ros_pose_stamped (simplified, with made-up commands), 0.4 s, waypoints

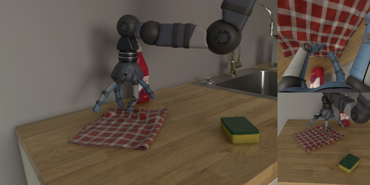R 238 -330 35, 7 -9 -99, 6 -99 9, 27, tips 0 -12 147, 113 0 130, 0 31 147, -114 0 129. Base. Camera 619 301 276, -55 -80 -26, -81 58 -7
pose: {position: {x: 0.2381, y: -0.3299, z: 0.0347}, orientation: {x: 0.998, y: 0.030, z: 0.031, w: 0.044}}
gripper: {position: 0.0271}
thumb: {thumb_x: 0.0000, thumb_y: -0.0119, thumb_z: 0.1467}
index: {index_x: 0.1128, index_y: 0.0001, index_z: 0.1296}
middle: {middle_x: 0.0000, middle_y: 0.0312, middle_z: 0.1467}
ring: {ring_x: -0.1143, ring_y: 0.0001, ring_z: 0.1286}
base: {forward: 0.0000, left: 0.0000, turn_left: 0.000}

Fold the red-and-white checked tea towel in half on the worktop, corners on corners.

pose: {position: {x: 0.2424, y: -0.3687, z: 0.0431}, orientation: {x: 0.994, y: -0.105, z: 0.001, w: 0.002}}
gripper: {position: 0.0274}
thumb: {thumb_x: 0.0000, thumb_y: -0.0123, thumb_z: 0.1469}
index: {index_x: 0.1141, index_y: 0.0001, index_z: 0.1283}
middle: {middle_x: 0.0000, middle_y: 0.0311, middle_z: 0.1468}
ring: {ring_x: -0.1144, ring_y: 0.0001, ring_z: 0.1285}
base: {forward: -0.0001, left: 0.0001, turn_left: 0.000}
